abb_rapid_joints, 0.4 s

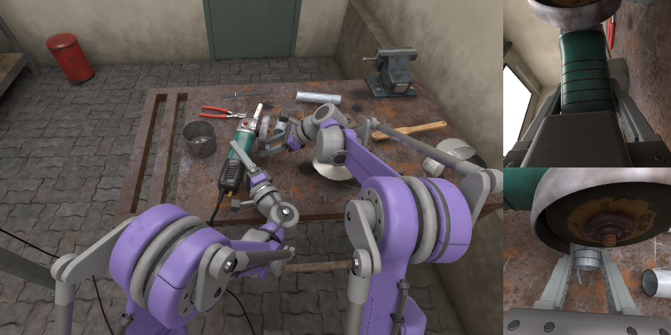R joints 6 30 115 46 73 93, 581 -85 20, 26 65 -72, 94 -34 3, 35. L joints -38 31 148 -99 65 6, 511 11 89, 90 45 1, 0 3 -100, 60. Torso joints 279. Camera 33 -5 665, 59 -4 -80, -7 -100 0
T_ROB_R: MoveAbsJ [6.4,30.1,115.2,45.6,73.5,92.7], vmax, fine, tool0;
T_ROB_R: g_MoveTo 35.1;
T_ROB_L: MoveAbsJ [-37.7,30.6,147.5,-98.8,64.7,5.7], vmax, fine, tool0;
T_ROB_L: g_MoveTo 60.4;
Set_torso [279.4];

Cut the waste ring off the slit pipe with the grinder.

T_ROB_R: MoveAbsJ [6.3,30.3,115.5,45.3,73.2,92.7], vmax, fine, tool0;
T_ROB_R: g_MoveTo 25.4;
T_ROB_L: MoveAbsJ [-37.7,29.3,146.3,-99.2,64.9,6.5], vmax, fine, tool0;
T_ROB_L: g_MoveTo 50.3;
